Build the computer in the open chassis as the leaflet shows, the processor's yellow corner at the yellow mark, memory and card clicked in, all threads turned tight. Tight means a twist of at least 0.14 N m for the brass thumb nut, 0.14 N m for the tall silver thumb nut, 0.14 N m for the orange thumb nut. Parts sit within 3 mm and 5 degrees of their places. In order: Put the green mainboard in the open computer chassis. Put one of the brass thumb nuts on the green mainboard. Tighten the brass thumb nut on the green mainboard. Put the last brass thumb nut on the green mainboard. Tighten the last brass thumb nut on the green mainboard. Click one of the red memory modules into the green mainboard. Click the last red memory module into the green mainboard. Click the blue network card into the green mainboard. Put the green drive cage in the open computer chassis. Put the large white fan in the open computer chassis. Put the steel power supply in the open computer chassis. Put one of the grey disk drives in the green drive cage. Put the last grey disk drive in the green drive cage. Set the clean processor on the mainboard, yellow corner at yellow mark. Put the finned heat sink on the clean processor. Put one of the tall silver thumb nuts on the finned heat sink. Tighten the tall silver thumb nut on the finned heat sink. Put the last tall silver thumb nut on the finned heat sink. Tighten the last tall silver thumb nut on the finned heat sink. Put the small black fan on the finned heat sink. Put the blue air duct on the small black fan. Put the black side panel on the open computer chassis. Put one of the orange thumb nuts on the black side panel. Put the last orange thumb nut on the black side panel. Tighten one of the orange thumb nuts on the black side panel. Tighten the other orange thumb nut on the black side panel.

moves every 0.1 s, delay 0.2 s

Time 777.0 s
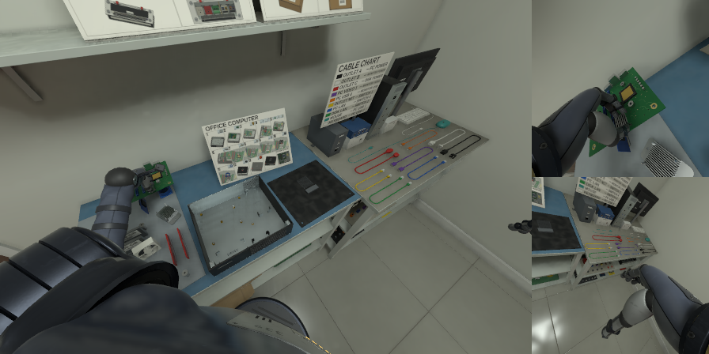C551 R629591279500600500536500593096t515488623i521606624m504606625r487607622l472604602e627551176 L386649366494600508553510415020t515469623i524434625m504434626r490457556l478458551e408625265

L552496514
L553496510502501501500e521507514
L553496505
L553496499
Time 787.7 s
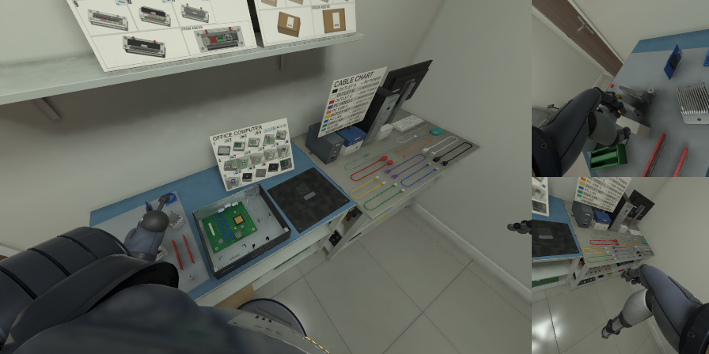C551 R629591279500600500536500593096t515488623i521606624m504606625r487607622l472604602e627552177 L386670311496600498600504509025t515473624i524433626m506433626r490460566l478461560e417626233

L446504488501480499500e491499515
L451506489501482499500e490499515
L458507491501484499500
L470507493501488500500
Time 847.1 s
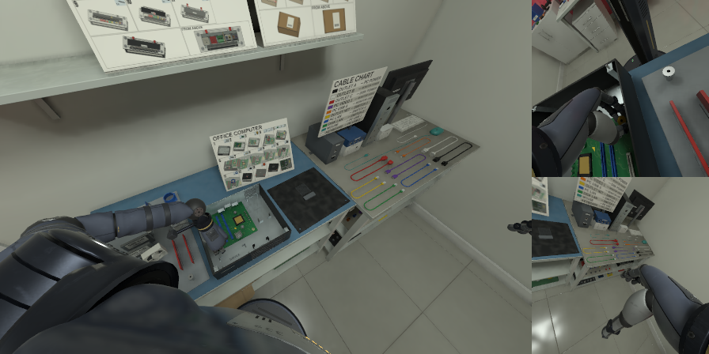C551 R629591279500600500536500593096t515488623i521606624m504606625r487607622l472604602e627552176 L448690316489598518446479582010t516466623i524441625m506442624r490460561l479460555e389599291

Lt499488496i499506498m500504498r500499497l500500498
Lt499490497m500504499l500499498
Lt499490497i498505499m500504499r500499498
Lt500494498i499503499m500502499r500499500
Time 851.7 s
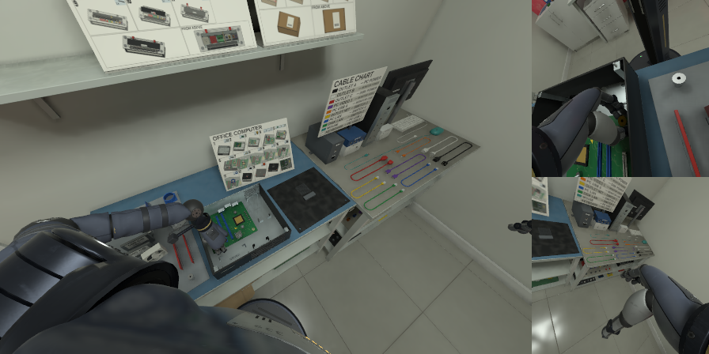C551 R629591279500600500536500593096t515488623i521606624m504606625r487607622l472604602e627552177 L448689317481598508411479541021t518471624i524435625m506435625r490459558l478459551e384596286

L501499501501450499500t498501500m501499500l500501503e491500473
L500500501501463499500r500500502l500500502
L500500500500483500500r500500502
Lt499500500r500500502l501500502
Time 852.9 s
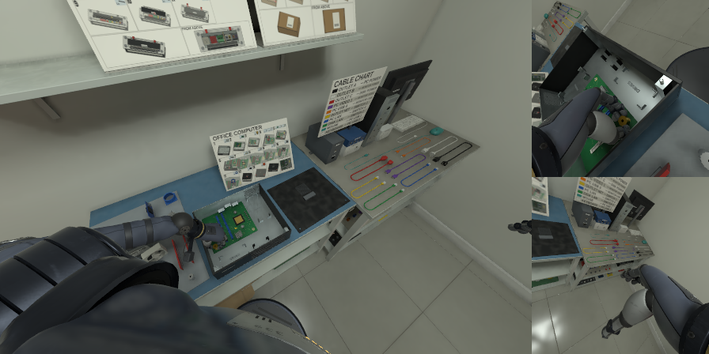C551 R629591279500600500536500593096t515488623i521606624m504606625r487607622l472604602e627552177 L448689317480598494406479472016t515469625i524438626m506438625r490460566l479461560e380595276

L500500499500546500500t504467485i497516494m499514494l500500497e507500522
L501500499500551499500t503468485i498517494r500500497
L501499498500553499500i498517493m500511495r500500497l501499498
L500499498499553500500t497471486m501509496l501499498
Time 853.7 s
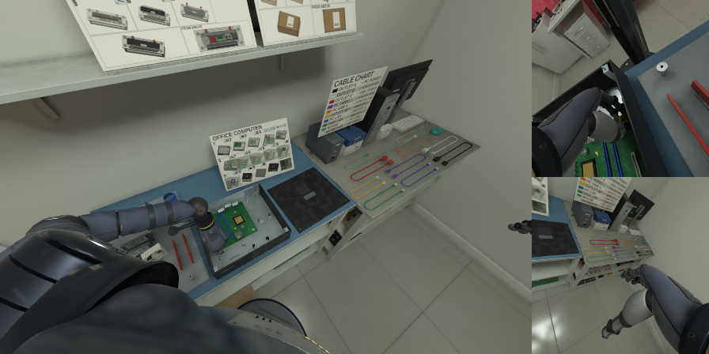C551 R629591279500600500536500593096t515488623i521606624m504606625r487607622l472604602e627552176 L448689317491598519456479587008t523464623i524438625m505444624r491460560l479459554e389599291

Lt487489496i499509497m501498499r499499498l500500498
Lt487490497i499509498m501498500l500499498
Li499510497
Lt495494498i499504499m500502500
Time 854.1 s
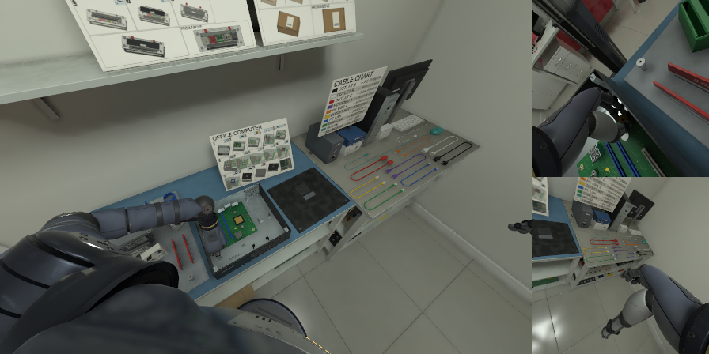C551 R629591279500600500536500593096t515488623i521606624m504606625r487607622l472604602e627552176 L448689316494598520471480594011t521465624i524438626m505441624r490459557l479459552e390600293

Lt504499499i500496501r501501501l500501501
L503500500500488500500t504501499i500494501m499502499
L503500501500468500500t503502500i500493501m500500499
L502500501501453501500t501502500i500494500m500498499
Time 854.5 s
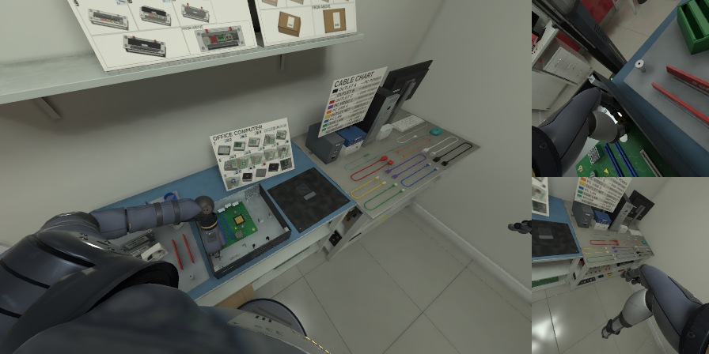C551 R629591279500600500536500593096t515488623i521606624m504606625r487607622l472604602e627552177 L448689316493598519465480592013t522467624i524438626m505440625r491460558l478459552e390600292

R499499499 L501500501500448500500t500502500i500496500m500497500
L500500501500448500500t500502500
L500500502501447500500
L500500502501448500500t497502500i500501500m500498501r499500503l501501502
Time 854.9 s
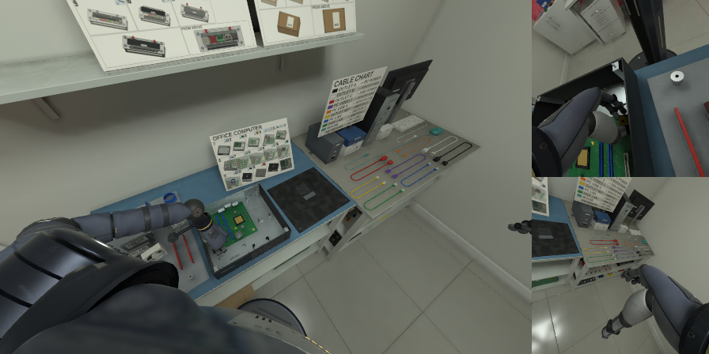C551 R629591279500600500536500593096t515488623i521606624m504606625r487607622l472604602e627552177 L448689316481598509413479545020t523470624i524432626m505438624r491460558l478460552e384596286

L501499502501449499500t495502500m501497501r499500504l501502503e491499474
L500499502501459499500t494502500r500501504l500501505
L499500500501479500500r500500502
Lt497501500m500499500r500500502l500500502
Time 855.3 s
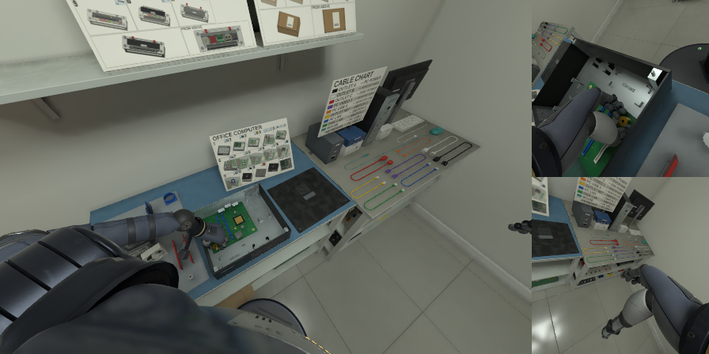C551 R629591279500600500536500593096t515488623i521606624m504606625r487607622l472604602e627552177 L448689317480598495405479477023t518472624i524433626m506435625r490460562l479461555e380595276

L500500500500500500500m500499500r500500502l501500502
Lr500500502
L500500500r500500502
L500500500500500500500t499496500i500506499m500504500r500499502l500500501
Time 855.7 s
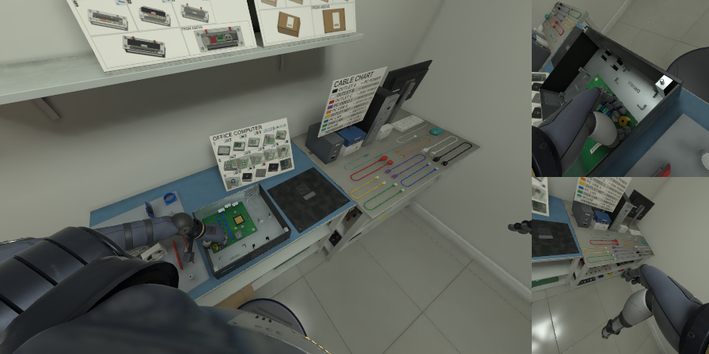C551 R629591279500600500536500593096t515488623i521606624m504606625r487607622l472604602e627552176 L448689317480598494406479472024t516472624i524433626m506434625r490460564l479461559e380595275

hold
Lt500496500i500506500m500504500
R500500501 Lt500496500m500504500
L500500499500510500500t501495498i499502499m500502499
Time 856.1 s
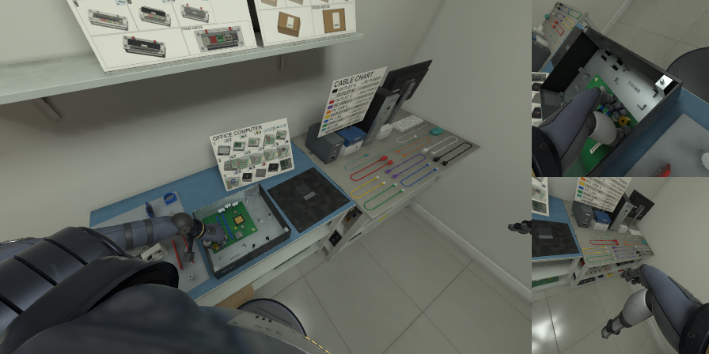C551 R629591279500600500536500593096t515488623i521606624m504606625r487607622l472604602e627552177 L448689317480598494406479472017t515469624i524438625m506438625r490460566l479461559e380595276

L500500498500530500500t502481494i498508497m500507497r500500498l500499498e503497517
R500500500 L500500499500546500500t503474490i498511495m500510495r500500497l501500497
L501500499500552500500t503474489i498513495m500511494l501500497
L500500498499553500500t500476490i498512495m500509495r500500497l501500497
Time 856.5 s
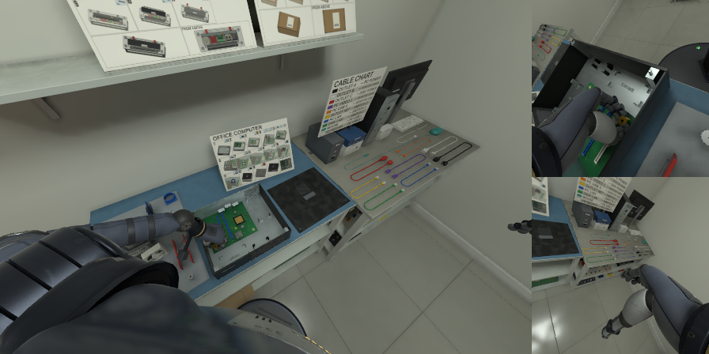C551 R629591279500600500536500593096t515488623i521606624m504606625r487607622l472604602e627552177 L448689317479598503403479510011t517466624i524439625m506441624r490460564l479461558e382594282

L500499497499553500500t496474488i497515494r500500497
L499499496500553500500t493472487i497517493m500509496l500500498
L499499498500552500500t492471485i497517493m499511494r500500497l500500498
L498499498500543500500t489473487m500510495l500500498
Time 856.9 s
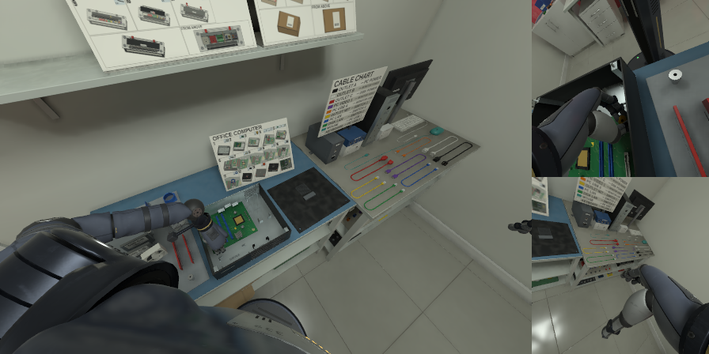C551 R629591279500600500536500593096t515488623i521606624m504606625r487607622l472604602e627552177 L448690316487598516438479576007t525463622i523440624m506443623r491460561l479461555e387598289

L499498499500523501500t493473487i499517494m500511494r499499497l500499498
L499498499t491477489m501509495
Lt490486494i499515495m501507496l500499499
Lt488494498i498513496m501505497r500499498l500499499
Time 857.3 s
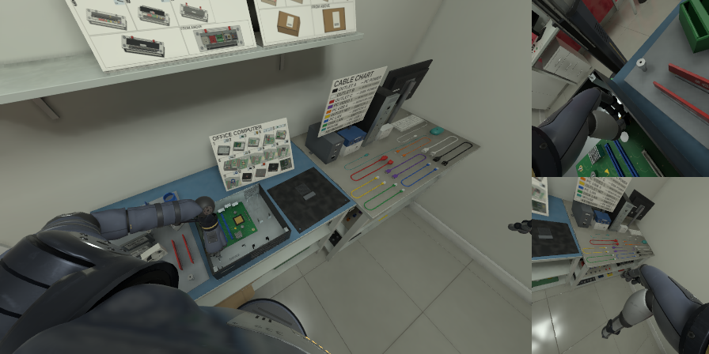C551 R629591279500600500536500593096t515488623i521606624m504606625r487607622l472604602e627552176 L448690316494598520472480594000t531450617i524441624m505447623r490459558l479460552e391600292

L497497500t486501502i498508498m501501499
L497495500t485506504i499506499m500499500l500499499
L497493501t484509504i499505499m500497500r500499499
L498489500t484510504i499504499m501496500r500499500
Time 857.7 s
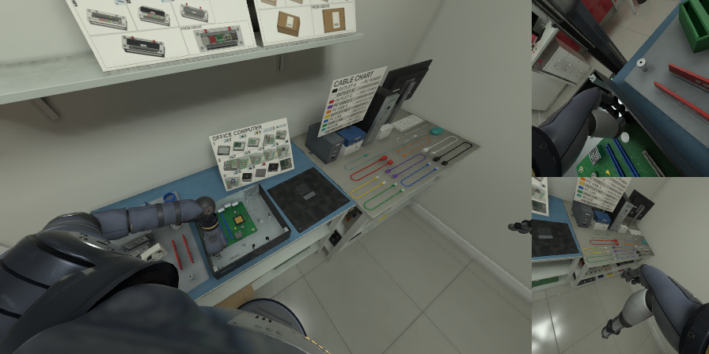C551 R629591279500600500536500593096t515488623i521606624m504606625r487607622l472604602e627552176 L448690316494598520472479594000t532450618i524441625m505448624r490458556l478459551e391600292

L499486500t484511505m501496501r500500501l500500501
L501488500t485511504i500502499m501498500r500500503l501501502
L503494501t492506502r500501504l501501503
Lt498505501i501497501m500497500r500502509l501502507
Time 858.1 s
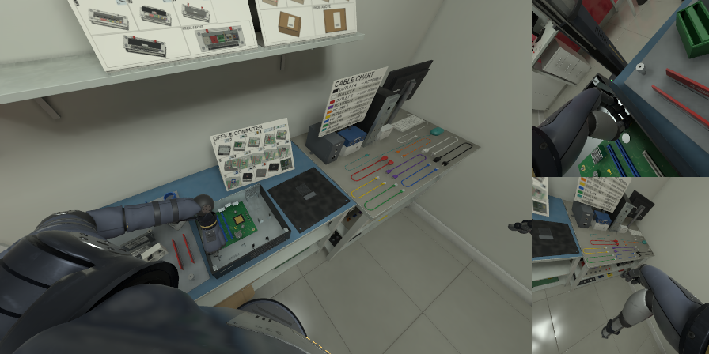C551 R629591280500600500536500593096t515488623i521606624m504606625r487607622l472604602e628552177 L448686317494598520472479594002t517460623i523444624m506443625r490458557l478459552e390598294

R500500501 Li500497501
Lm500498501
Ll500500502
Lt500508500i500493500m500493500
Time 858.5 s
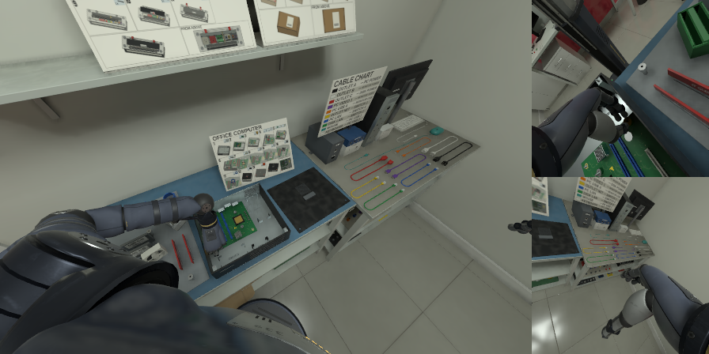C551 R629591279500600500536500593096t515488623i521606624m504606625r487607622l472604602e627552176 L448685316494598520472479594009t515465624i524441625m506440625r490460566l479461559e389598293

Li500493500
L500499500
hold
L500499500
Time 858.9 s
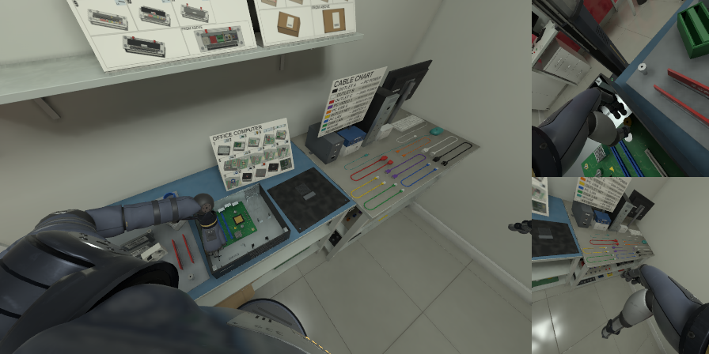C551 R629591279500600500536500593096t515488623i521606624m504606625r487607622l472604602e627552177 L448685316494598520472479594023t515472624i523435625m506434625r490460566l479461560e389598293

L500497500
L500494500
L500491500
L500491500
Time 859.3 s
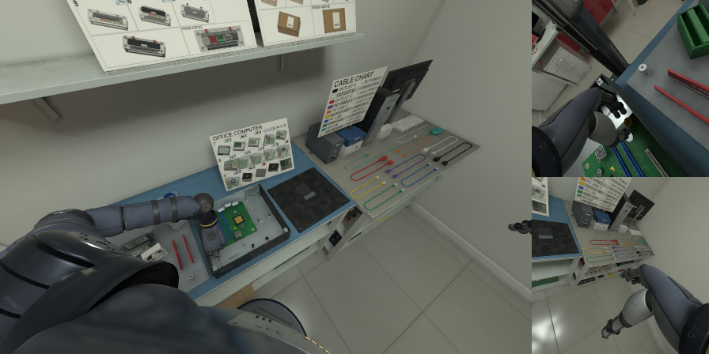C551 R629591279500600500536500593096t515488623i521606624m504606625r487607622l472604602e627552177 L448684316494598520472479594024t515473624i523434625m506433625r490460566l479461560e389597293

L500491500
L500494500
L500497500
hold
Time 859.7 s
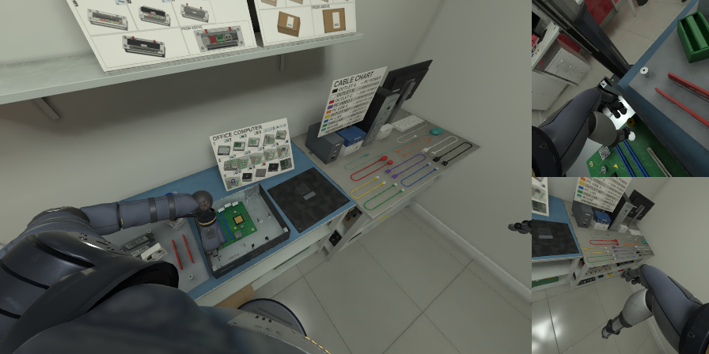C551 R629591279500600500536500593096t515488623i521606624m504606625r487607622l472604602e627552177 L448680316494598520472479594024t515473624i523434625m506433625r490460566l479461560e388595294

hold
hold
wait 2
Le501508492
Le502516484
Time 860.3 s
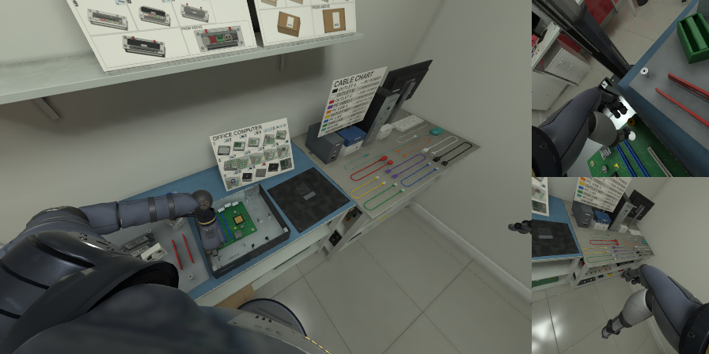C551 R629591279500600500536500593096t515488623i521606624m504606625r487607622l472604602e627552177 L448680316494598520472479594024t515473624i523434625m506433625r490460566l479461560e388595294

Le504520481
L500500500500500500500e506521480
Le508522479
Le510523478
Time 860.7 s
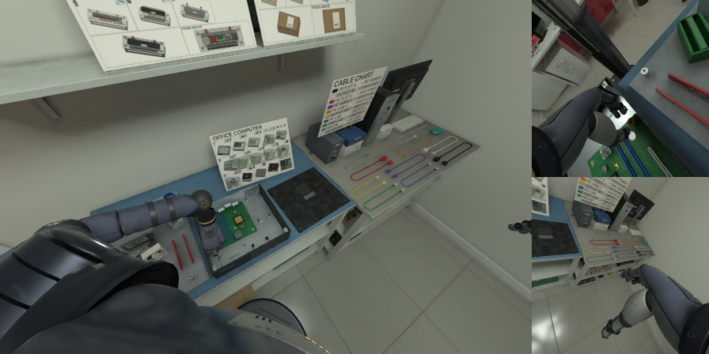C551 R629591279500600500536500593096t515488623i521606624m504606625r487607622l472604602e627552177 L448680316494598520472479594024t515473624i523434625m506433625r490460566l479461560e389603286

Le513524477
L500500500e516524477
Le515520481
hold
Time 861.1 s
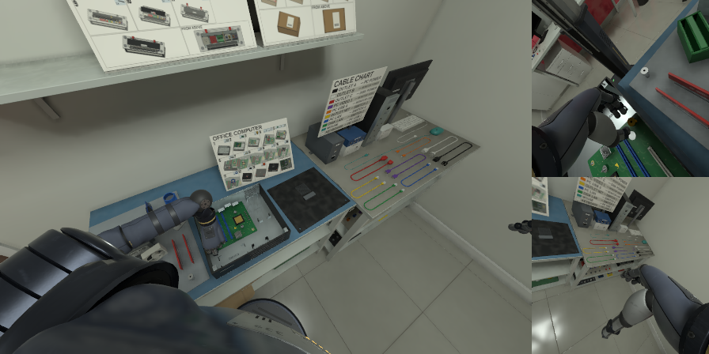C551 R629591279500600500536500593096t515488623i521606624m504606625r487607622l472604602e627552177 L448680316495598520472479594024t515473624i523434625m506433625r490460566l479461560e395613276

hold
hold
L500498500i500499500
L500494500500499500500
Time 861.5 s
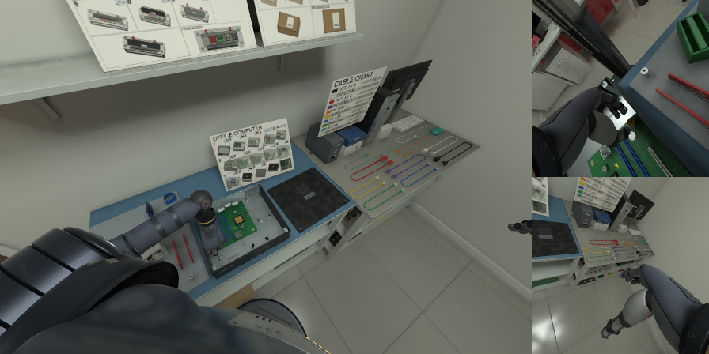C551 R629591279500600500536500593096t515488623i521606624m504606625r487607622l472604602e627552177 L448680316494598520472479594024t515473624i523434625m506433625r490460566l479461560e397616274

R500500500 L501490500500496500500
L502487501500491500500
L504487503499482500500e503504493
L506488506499475499500e506508490
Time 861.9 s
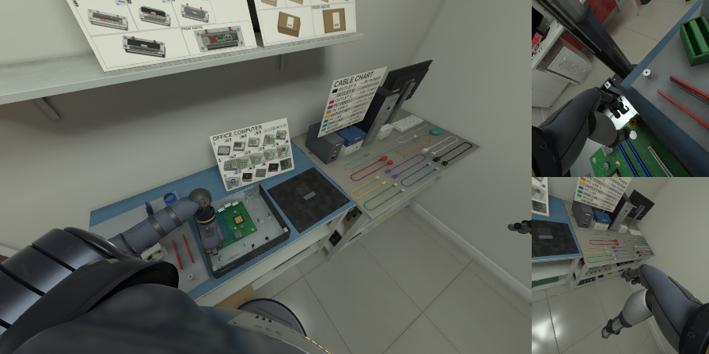C551 R629591279500600500536500593096t515488623i521606624m504606625r487607622l472604602e627552177 L448676317493598520466479592025t515473624i523433625m506433625r490460566l479461560e396615274

L507492509499468499500e508510487
L507495511499463499500e510511486
L506496515499461499500e511511485
L504496518499461499500e513511486
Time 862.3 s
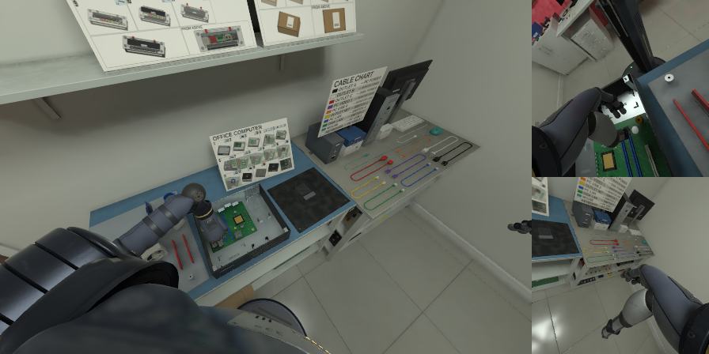C551 R629591279500600500536500593096t515488623i521606624m504606625r487607622l472604602e627552177 L451672320486598513428481567025t515473624i523433625m506433625r490460566l479461560e399619268

L501497520500461499500e514511487
L498497522500461499500e514511487
L495496524500461499500e515511489
L492496526500461499500
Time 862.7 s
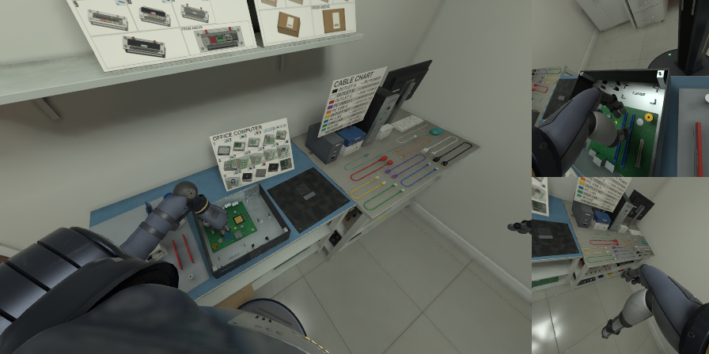C551 R629591279500600500536500593096t515488623i521606624m504606625r487607622l472604602e627552177 L451671328483599502403483515025t515473624i523433625m506433625r490460566l479461560e405624263

L488497527501461499500
L484497526501461499500
L480496526502461499500e519510492
L476496525502461499500
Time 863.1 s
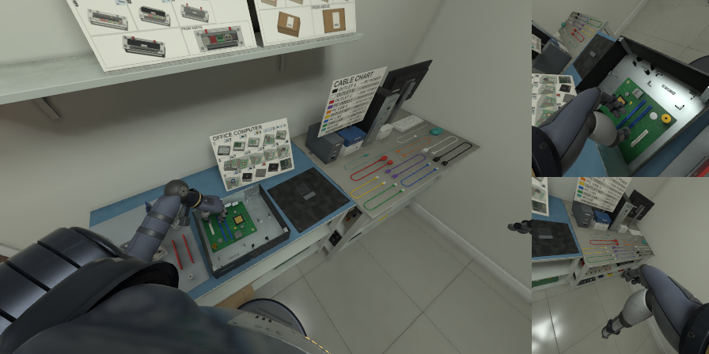C551 R629591279500600500536500593096t515488623i521606624m504606625r487607622l472604602e627552177 L446670339487599493410485458025t515473624i523433625m506433625r490460566l479461560e412628260

L472497523502461499500
L468497521502461500500
L464498518501461500500
L461499515501461500500e522508501
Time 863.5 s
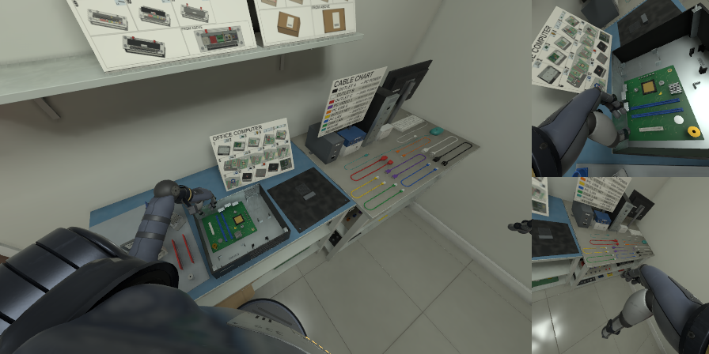C551 R629591279500600500536500593096t515488623i521606624m504606625r487607622l472604602e627552177 L435668349494599489449488415025t515473624i523433625m506433625r490460566l479461560e420632258

L459500511502461501500
L458501507502461501500e514504501
L456501502501461501500e506502500
L454501498501461502500e501500500
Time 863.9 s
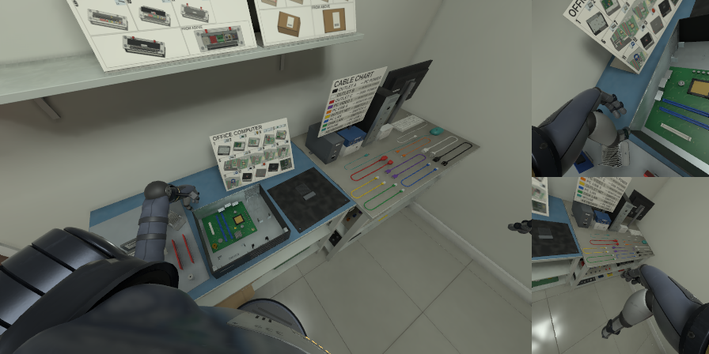C551 R629591279500600500536500593096t515488623i521606624m504606625r487607622l472604602e627552177 L417668354502599490505490401025t515473624i523433625m506433625r490460566l479461560e427634258

L454502492501460502500e500500499
L455502488501460502500e496499498
L457502483501461502500e502501500
L458500479501461502500e517504507
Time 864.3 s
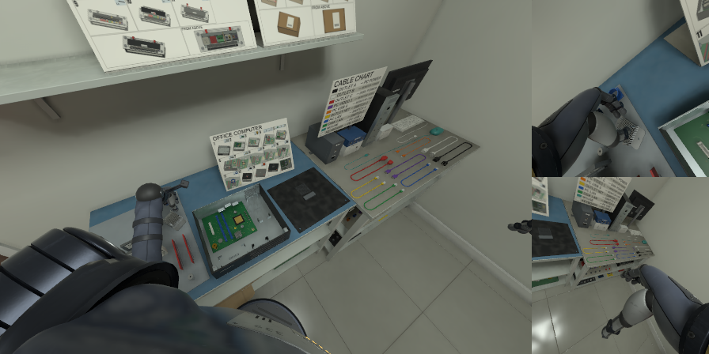C551 R629591279500600500536500593096t515488623i521606624m504606625r487607622l472604602e627552177 L398669351506600494561492421025t515473624i523433625m506433625r490460566l479461560e427634258

L462501474500461502500e524505510
L466502471500461502500e520504511
L469502467500461502500e515503510
L472502464499461502500e513502511
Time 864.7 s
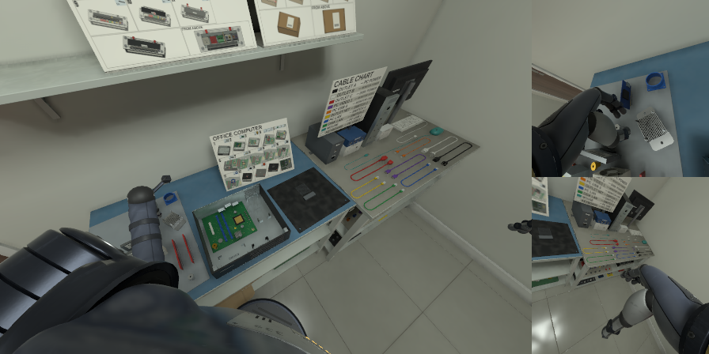C551 R629591279500600500536500593096t515488623i521606624m504606625r487607622l472604602e627552177 L381670341506600499595494468025t515473624i523433625m506433625r490460566l479461560e435636261

L477502462499460502500e512501512
L482501461499460502500
L488501460498461502500
L493502461498461501500
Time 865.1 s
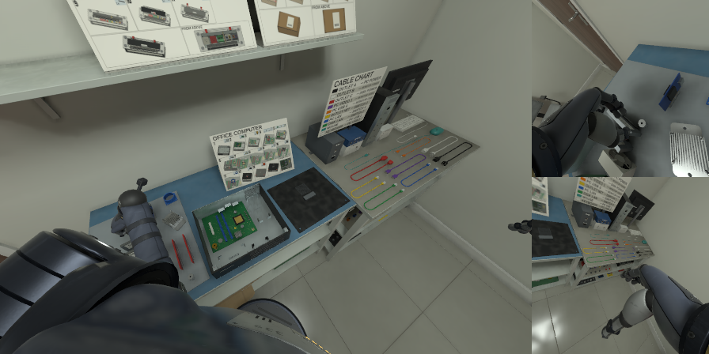C551 R629591279500600500536500593096t515488623i521606624m504606625r487607622l472604602e627552177 L371670324503600502596496527025t515473624i523433625m506433625r490460566l479461560e440636266

L498503462498461501500
L502504464498461501500
L505507468498465501500e505498513
L507508474498470500500e503498510
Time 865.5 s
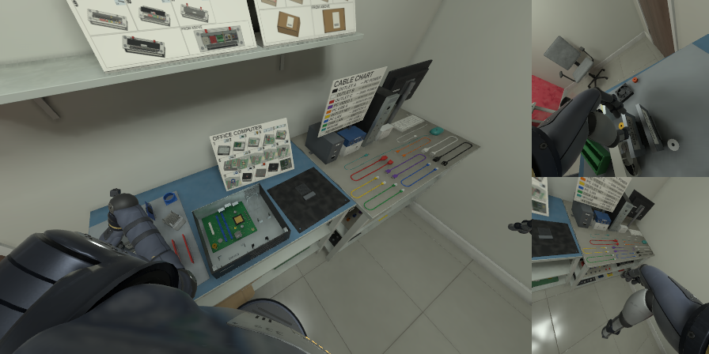C551 R629591279500600500536500593096t515488623i521606624m504606625r487607622l472604602e627552177 L369672308501600502566498576025t515473624i523433625m506433625r490460566l479461560e445636272

L506508482499478500500
L504506489499486500500
L503504495
hold
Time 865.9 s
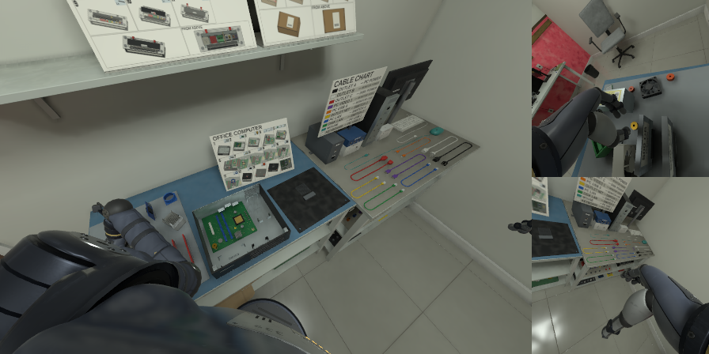C551 R629591279500600500536500593096t515488623i521606624m504606625r487607622l472604602e627552177 L371675299500600500536500593025t515473624i523433625m506433625r490460566l479461560e446635276

L500500500500500500500
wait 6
L500500501
hold
hold
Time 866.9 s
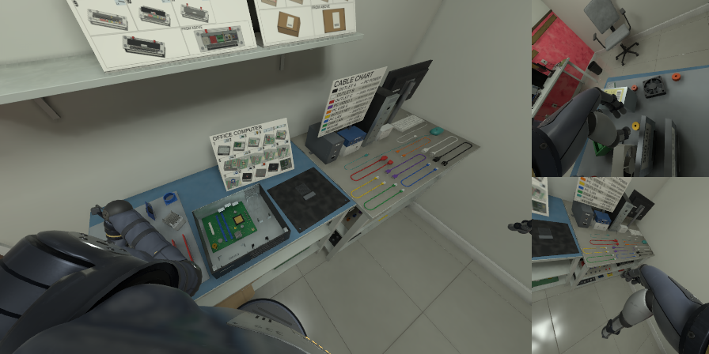C551 R629591279500600500536500593096t515488623i521606624m504606625r487607622l472604602e627552177 L372675299500600500535500594025t515473624i523433625m506433625r490460566l479461560e446635276

hold
L500503500
L500507500
L500516500
L500524500
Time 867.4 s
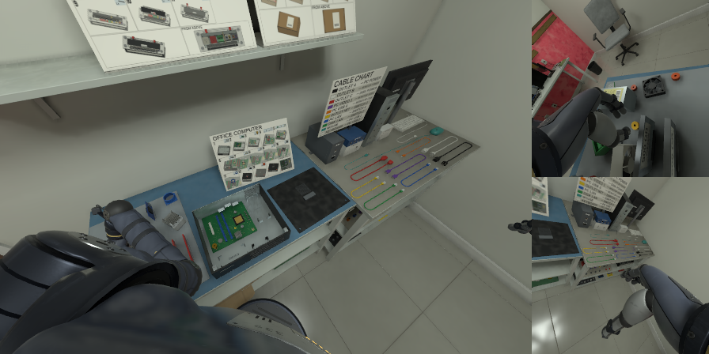C551 R629591279500600500536500593096t515488623i521606624m504606625r487607622l472604602e627552177 L372677299500600500535500594025t515473624i523433625m506433625r490460566l479461560e446635276

L500528500
L500528500
L500520500
L500511500
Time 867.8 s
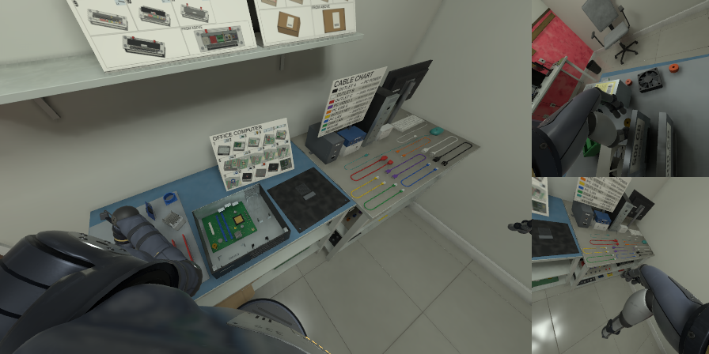C551 R629591279500600500536500593096t515488623i521606624m504606625r487607622l472604602e627552177 L372688299500600500535500594025t515473624i523433625m506434625r490460566l479461560e446635276

L499505500
hold
hold
hold
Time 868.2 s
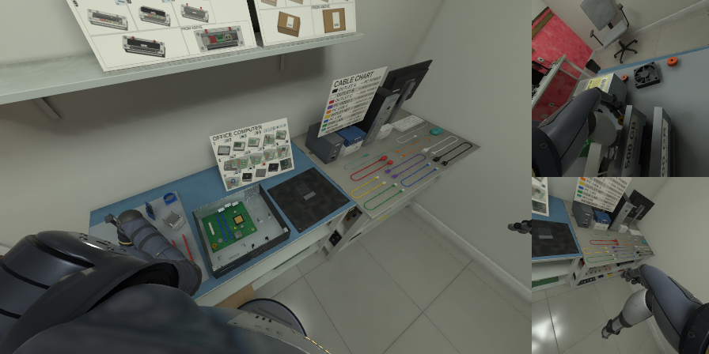C551 R629591279500600500536500593096t515488623i521606624m504606625r487607622l472604602e627552177 L371691299500600500535500594025t515473624i523433625m506434625r490460566l479461560e446635276

Lt500496500i500504500m500504500
hold
Li500505500m500504500
Lt500497500i500504500m500503500
hold
Lt501488497i499506498m500506498r500500499l500500499
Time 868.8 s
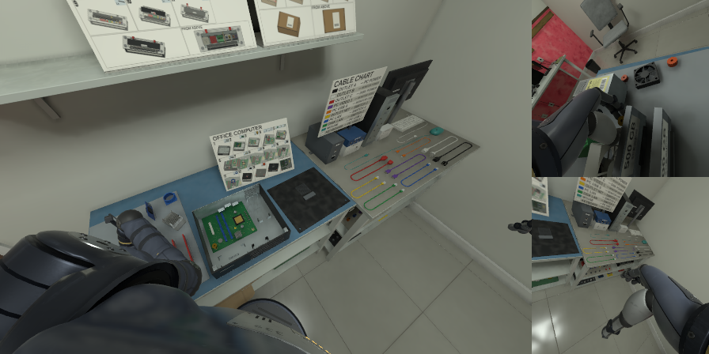C551 R629591279500600500536500593096t515488623i521606624m504606625r487607622l472604602e627552177 L371691299500600500535500594017t515469624i524438625m506438625r490460566l479461560e446635276

Lt502476491i498511496m499511495r500500497l500500497
L500500501t502480492i499509496m499510495l501500497
Lt502481492m500510495r500500497
Lt501484494r500500497l501499498
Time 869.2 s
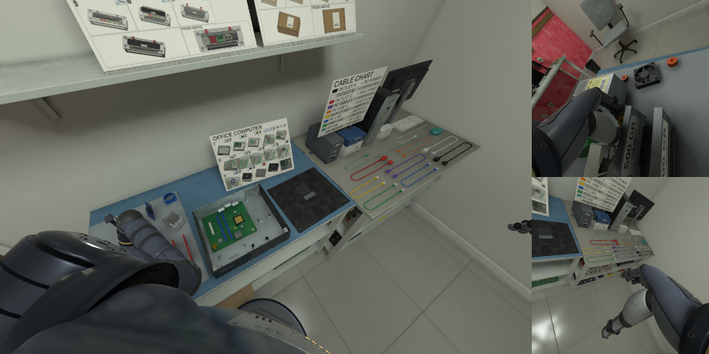C551 R629591279500600500536500593096t515488623i521606624m504606625r487607622l472604602e627552177 L371691299500600500535500594011t516465623i523441625m506439625r490460564l479461558e446635276

Lr500500497l500500498
R500500499 Lt501483494r500500497l500500498
L500498500r500500497l500500498
R500500500 L500496499
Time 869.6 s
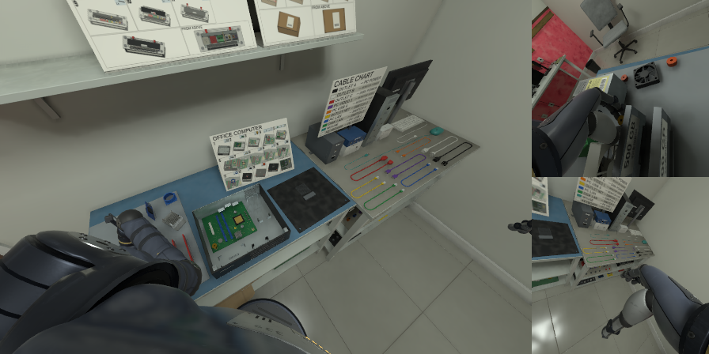C551 R629591279500600500536500593096t515488623i521606624m504606625r487607622l472604602e627552177 L371691299500600500535500594011t516466623i524441624m507439625r490460561l479460555e446635276

L500491499r500499497l500499498
L500482499
L500471502500501500500
L499463505500504500500r499499499l500499499
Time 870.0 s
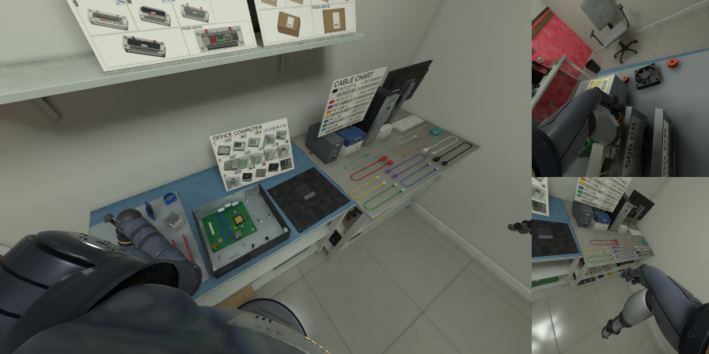C551 R629591279500600500536500593096t515488623i521606624m504606625r487607622l472604602e627552177 L371688299500600500535500594011t515466623i524441624m507439625r490460558l479460553e447635276

L498462510500510500500e495500497
L497466517500517499500t502479492i498509497m499511495r500499499l500499499
L497475525499525499500
L498485533500532500500
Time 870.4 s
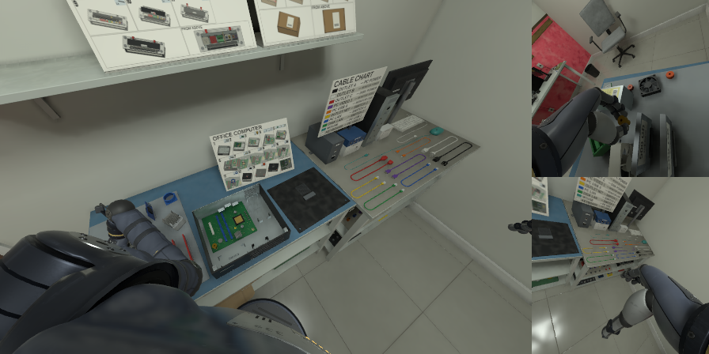C551 R629591279500600500536500593096t515488623i521606624m504606625r487607622l472604602e627552177 L371673302500600500545500589011t515466623i524441624m507439625r490459557l478458551e445635275

L501493540500536500500t502480492r499498499
L504497543500537500500
L509498545501538500500t502482493e493501489
L514499545501538500500e492501488
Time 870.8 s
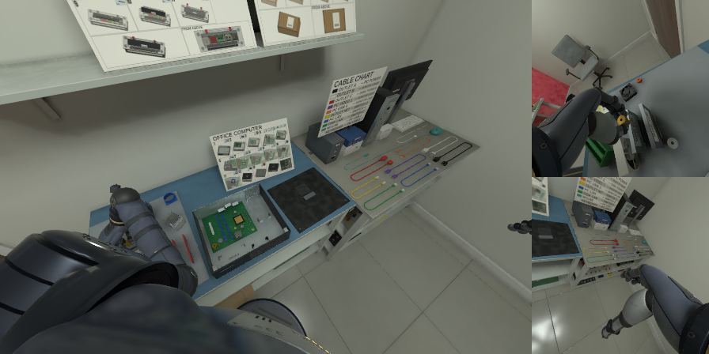C551 R629591279500600500536500593096t515488623i521606624m504606625r487607622l472604602e627552177 L371667317500600499581500558010t516465623i524441624m506439625r490457556l478458551e443636272

L520499545501538500500e492501490
L524498545501538500500e480499485
L529498544501538500500t501483494i498509497m500510495e465496481
L534499540501537500500e469495486
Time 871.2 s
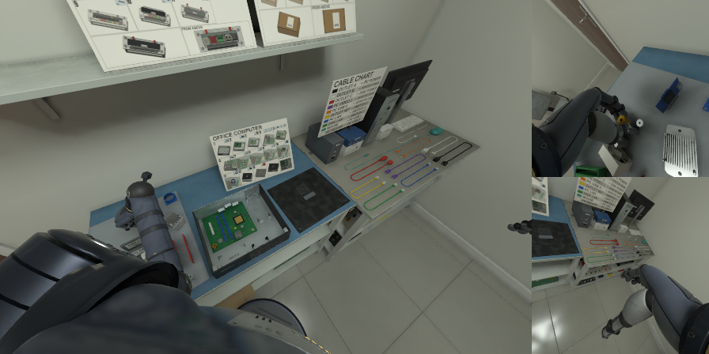C551 R629591279500600500536500593096t515488623i521606624m504606625r487607622l472604602e627552177 L378666337500600499600500505010t516465623i524441624m506439625r490457555l478458551e437636267

L537500537501537499500e481496493
L541499534501536499500e487497498
L544499531501536499500t502484494i498507498m499509496
L547499526501535499500
